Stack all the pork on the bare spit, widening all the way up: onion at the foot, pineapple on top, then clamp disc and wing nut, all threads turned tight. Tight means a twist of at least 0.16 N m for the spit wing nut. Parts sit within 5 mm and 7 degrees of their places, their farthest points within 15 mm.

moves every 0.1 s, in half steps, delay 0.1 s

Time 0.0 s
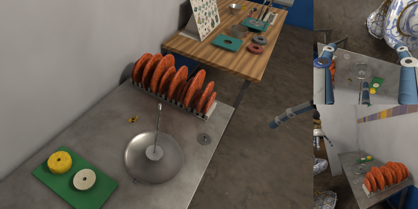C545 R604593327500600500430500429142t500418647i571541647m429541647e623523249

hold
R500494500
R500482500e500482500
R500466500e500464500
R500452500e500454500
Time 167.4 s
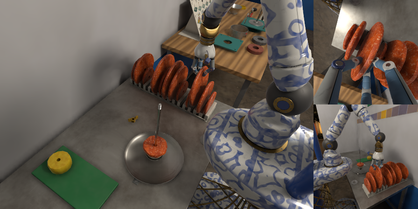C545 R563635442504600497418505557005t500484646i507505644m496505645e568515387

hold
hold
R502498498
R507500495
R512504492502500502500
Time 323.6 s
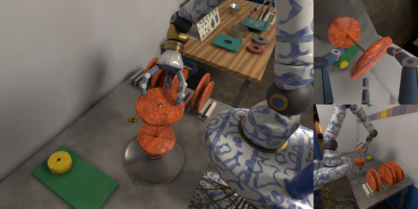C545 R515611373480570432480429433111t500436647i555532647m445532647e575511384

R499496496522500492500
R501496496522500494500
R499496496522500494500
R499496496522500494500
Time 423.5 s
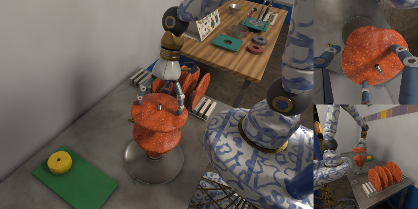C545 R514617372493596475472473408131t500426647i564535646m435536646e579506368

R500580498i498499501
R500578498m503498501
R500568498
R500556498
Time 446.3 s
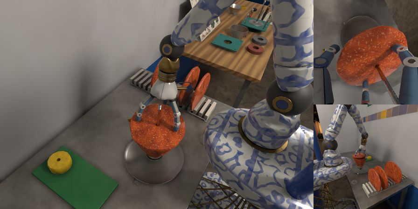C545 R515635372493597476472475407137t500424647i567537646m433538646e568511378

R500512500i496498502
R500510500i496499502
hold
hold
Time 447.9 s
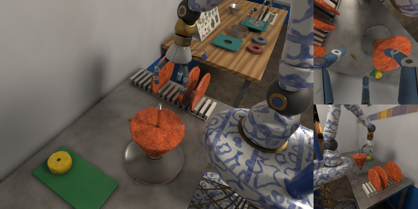C545 R527617402490597480448478418098t500440647i548528647m452528647e583506374

R559482575504548493500t500508500i490494500m510494500
R560488569502548492500t500508500i490494500m510494500
R561494565502550492500t500508500i489494500m511494500
R558500558504550491500t500510500i489494500m511494500
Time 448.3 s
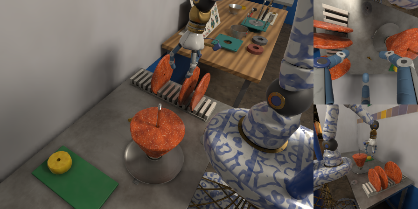C545 R540613418489598485421482441074t500449647i537521647m464521647e587505374

R557506552504552491500t500512500i489494500m511494500
R556510548504552491500t500512500i489494500m511494500
R552514545504552493500t500512500i494496500m505497500
R549516540504550493500t500512500i495497500m505497500
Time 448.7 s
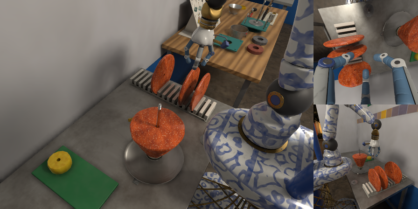C545 R552613429491599490404488474046t500462647i524514647m476514647e589506376

R546520534504550491500t500512500i496498500m503498500
R543524529504550491500t500503499i494497498m506497498
R536526525504550493500t500512495i482489491m519489491
R531526520504550493500t500504500i500499500m501500500
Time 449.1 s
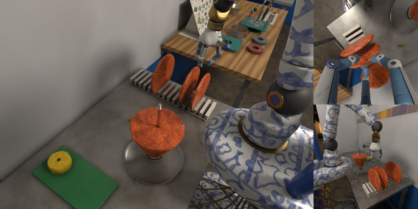C545 R562618437494600495401494510029t500475646i518511647m481511647e589506379

R524526513504548493500t500507498i493496497m507496497
R515526507504544493500t500496503i509505504m491505504
R509524504504536493500t500498501
R506520503501526494500t500498502
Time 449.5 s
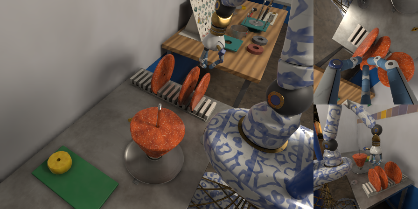C545 R567623440498600499410498543014t500481645i512506644m489507644e587508382

R502514502500516498500
R500508502
hold
R500500498500500500500
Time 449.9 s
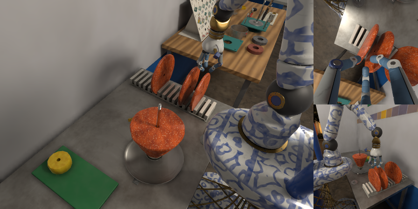C545 R568626440500600500416500555025t500479647i518510646m482510646e585509384

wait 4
R500500500
R500502500
hold
hold
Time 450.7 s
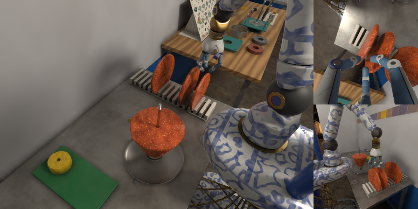C545 R568627440500600500416500555026t500479647i518510646m482510647e585509384

hold
R500504500
R498510498
R496522497
R496532497
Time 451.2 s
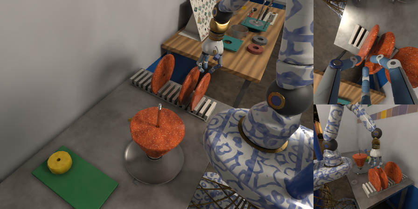C545 R568628440500600500416500555026t500479647i518510646m482510647e585509384

R498542498
R500550498
R500554500
R500554500
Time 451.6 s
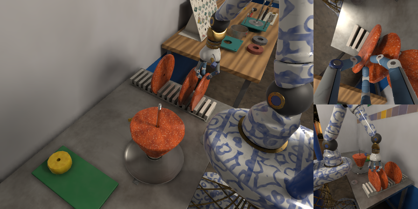C545 R567638440500600500416500555026t500479647i518510646m482510647e582512389

R500550500
R500544500
R500536500
R500526500
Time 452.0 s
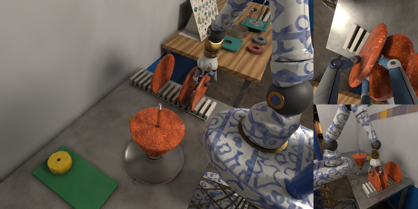C545 R567648440500600500416500555026t500479647i518510646m482510647e579517397

R500514500
hold
R500500500
Rt500503500i498499500m502499500
Rt500505500i496498500m504498500
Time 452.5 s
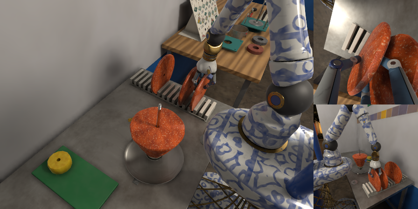C545 R567651440500600500416500555026t500479647i518510646m482510647e578519399

Rt500505500
Rt500505500i496498500m504497500
Rt500501500i496498500m504497500
Ri496497500m500499500
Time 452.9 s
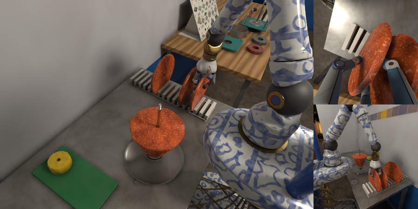C545 R567651440500600500416500555018t500483647i515509647m485509647e578518399

Rt500500499i495497499
Ri495497499
Ri495496499
Rt500506498i494496497m507496497
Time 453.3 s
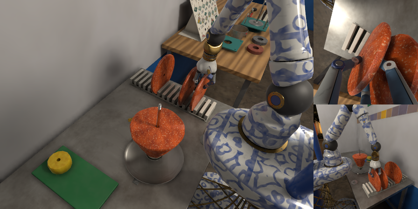C545 R567651440500600500416500555016t500482647i511507647m486508647e578518399

Rt500516493i484490489m518490490
R500500500t500524487i475485480m527485481
Rt500525485i476483478m524484480
Rt500525485i478483481m520484483
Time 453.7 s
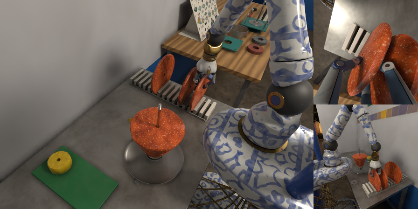C545 R567651440500600500416500555005t500485646i505506644m494506644e578519399

hold
Ri479482482
Rm519484484
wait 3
R500492500i480481481m519483484
R500486500
R500474500
R500462500
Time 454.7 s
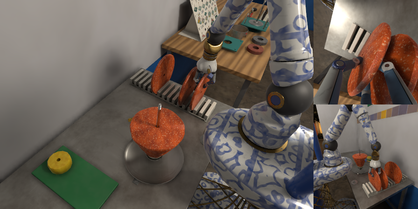C545 R567649440500600500416500555005t500484646i505506644m494506644e578518399

R502446500500498502500i481481482m518483484
R504434499499496506500
R508420500495490513500
R511410496492484521500
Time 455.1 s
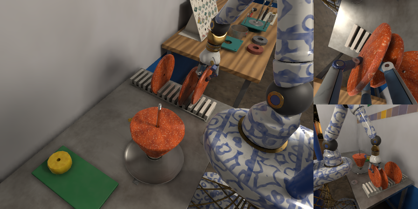C545 R568638439497600499415498553005t500484646i505506644m494506644e582513392

R512402492488478530500t500526484i482480482m517483485
R509398485484472538500
R498402479484470540500
R490408469484470540500
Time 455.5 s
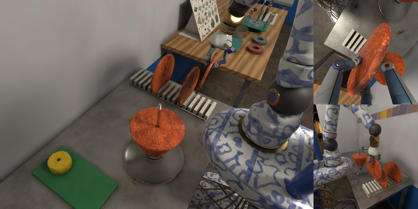C545 R569618437476596489410482539005t500484646i505505644m494505644e593507382

R479416459484470540500
R471420451484470540500m516483486
R462430446484470540500
R456440442484470540500
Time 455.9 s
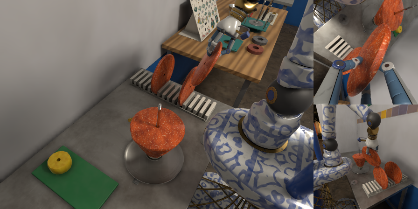C545 R564601428455585473411461523005t500484646i505505644m493505644e597505376

R451450437484470542500i483480483m515483486
R448458435481470543500
R442466432481468543500
R440472433483468544500
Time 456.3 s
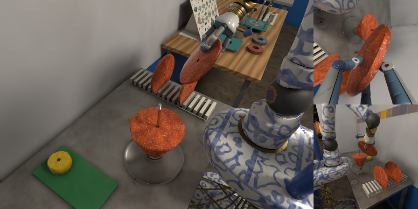C545 R553590414441566453422438510005t500484646i505505644m493505644e598505376

R436480430483468544500t501527483i484480483m514483487
R437488428481468543500
R434496430481468543500
R432504430481468543500
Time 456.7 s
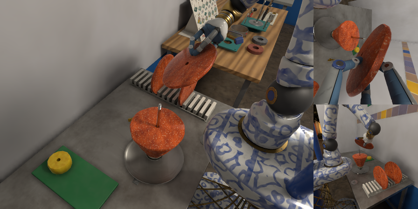C545 R539586399438542434442419502005t500484646i505505644m493505644e596506381

R430514429483470544500t501527483i485479484
R432522432484470542500
R439528437482470541500m513483488
R445536446482470541500
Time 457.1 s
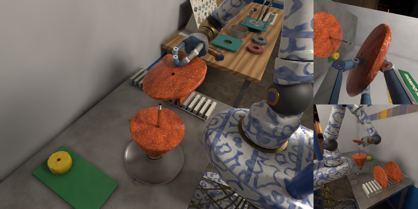C545 R526589385447517417468405501005t500484646i505505644m493505644e589513395

R454544456484470542500
R462548464484472540500
R471546472486476532500t501528482i486479484m512484488
R481538482491484523500
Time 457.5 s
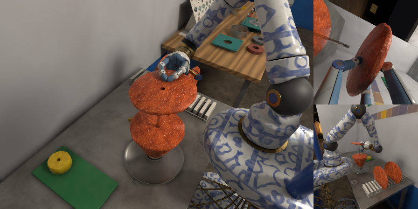C545 R517598376465494407495400508005t500483646i505505644m493504644e578530413

R490526490495490515500
R495512495496496507500
R498504500i487478485m512483489
hold
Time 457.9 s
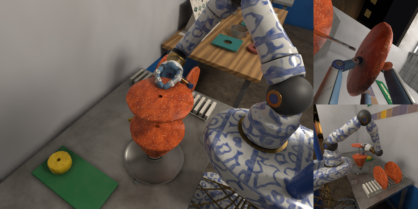C545 R515602374472488405503401511005t500484646i505505644m493505644e572541420

hold
hold
hold
R502500498
